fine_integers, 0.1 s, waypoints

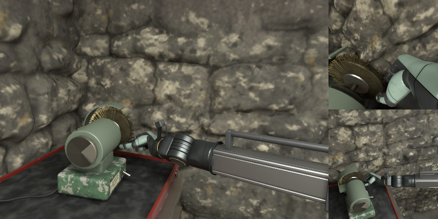R 422 914 1052, -9 95 -30, 100 9 0, 8, tips 14 29 124, 15 61 125, 7 44 63, -10 42 56. Camera -298 611 1344, 95 23 -21, 25 -96 7
42199,91432,105170,-13533,-14858,-9875,800,1435,2949,12429,1540,6108,12543,674,4390,6310,-1005,4198,5582

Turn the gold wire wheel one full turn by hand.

42061,92816,104275,-13238,-14565,-10119,0,1478,3094,12379,1589,5963,12495,664,4391,6299,-1005,4298,5582
